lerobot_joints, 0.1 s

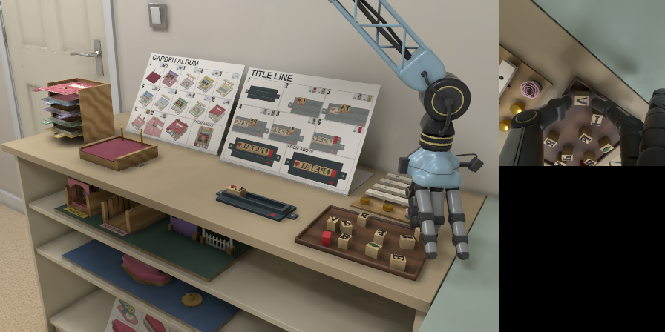R joints -2 100 -42 53 66 46 77, 816 -238 836, 0 0 -100, -54 -84 0, 32, tips 0 -29 175, 30 122 159, 0 27 178, -30 125 157. Torso joints 898. Camera 34 -736 1302, 53 77 -37, 83 -56 2
{"j1.pos": -1.5, "j2.pos": 100.4, "j3.pos": -42.2, "j4.pos": 52.7, "j5.pos": 65.9, "j6.pos": 46.2, "j7.pos": 76.8, "grip.pos": 21, "thumb_x.pos": 0.0, "thumb_y.pos": -28.8, "thumb_z.pos": 175.5, "index_x.pos": 30.3, "index_y.pos": 122.4, "index_z.pos": 159.1, "middle_x.pos": 0.0, "middle_y.pos": 26.6, "middle_z.pos": 177.5, "ring_x.pos": -30.3, "ring_y.pos": 124.8, "ring_z.pos": 156.7, "t1.pos": 898.4}

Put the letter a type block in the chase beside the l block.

{"j1.pos": -1.5, "j2.pos": 100.4, "j3.pos": -42.2, "j4.pos": 52.7, "j5.pos": 65.9, "j6.pos": 46.2, "j7.pos": 76.9, "grip.pos": 18, "thumb_x.pos": 0.0, "thumb_y.pos": -24.7, "thumb_z.pos": 175.4, "index_x.pos": 30.3, "index_y.pos": 125.3, "index_z.pos": 156.3, "middle_x.pos": 0.0, "middle_y.pos": 22.6, "middle_z.pos": 177.5, "ring_x.pos": -30.3, "ring_y.pos": 125.0, "ring_z.pos": 156.9, "t1.pos": 898.4}
